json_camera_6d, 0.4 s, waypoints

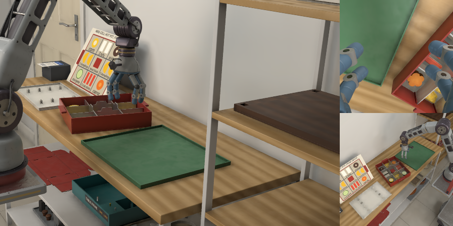R -157 -54 1769, -4 98 22, -85 -15 51, 84, tips 19 -50 147, 18 50 147, -18 50 147, -18 -50 147. Base. Camera 657, 4 -95 -31
{"arm": {"position": [-0.157, -0.054, 1.769], "rotation": [-0.527, 0.162, -0.835, -0.849, -0.152, 0.506], "gripper": 0.084, "thumb": [0.019, -0.050, 0.147], "index": [0.018, 0.050, 0.147], "middle": [-0.018, 0.050, 0.147], "ring": [-0.018, -0.050, 0.147]}, "base": [0.000, 0.000, 0.000]}

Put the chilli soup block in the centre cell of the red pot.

{"arm": {"position": [-0.110, -0.053, 1.689], "rotation": [-0.851, 0.124, -0.510, -0.523, -0.282, 0.805], "gripper": 0.085, "thumb": [0.019, -0.051, 0.147], "index": [0.018, 0.050, 0.147], "middle": [-0.018, 0.050, 0.147], "ring": [-0.018, -0.050, 0.147]}, "base": [0.000, 0.001, 0.000]}
